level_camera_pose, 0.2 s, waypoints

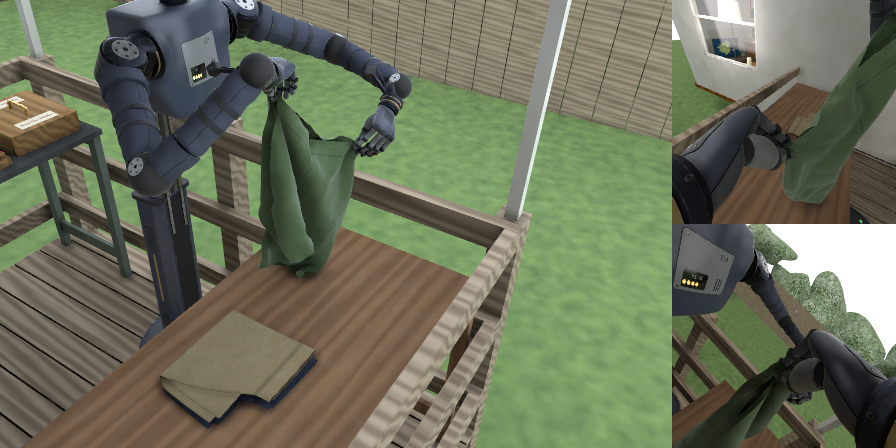R -135 616 1360, 7 90 43, 15 -43 89, 0, tips 15 42 124, 21 51 126, 5 48 126, -12 47 122, -28 49 109. L 69 818 1475, -67 70 -24, -21 13 97, 0, tips 15 -38 125, 21 -50 126, 5 -48 126, -12 -47 122, -28 -49 109. Base. Camera 1224, 1 59 81, 100 -2 0
R466654590507590543515457589000t500500500i500500500m500500500r500500500l500500500 L517705619433570476479513597000t500500500i500500500m500500500r500500500l500500500 B500500500

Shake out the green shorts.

R465655588509591540520459589000t506541474i497474486m501486492 L519701618439575474477515596000t507455473i497526486m501514492
